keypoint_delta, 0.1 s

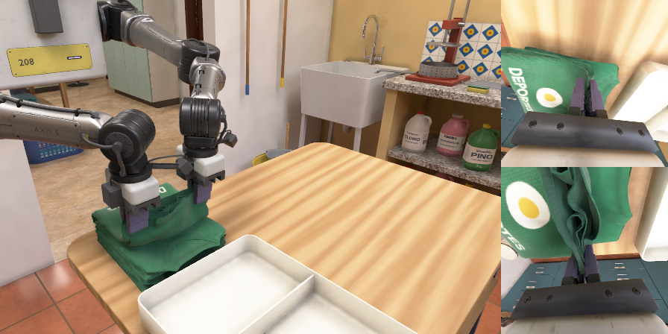R -207 376 569, -7 100 7, 71 10 -70, 6. L -102 375 675, -6 100 7, 71 10 -70, 7. Base. Camera 482, 1 42 91, 100 -1 0

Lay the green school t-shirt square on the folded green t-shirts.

R505509495505500497496499505 L504508496497500503507502494
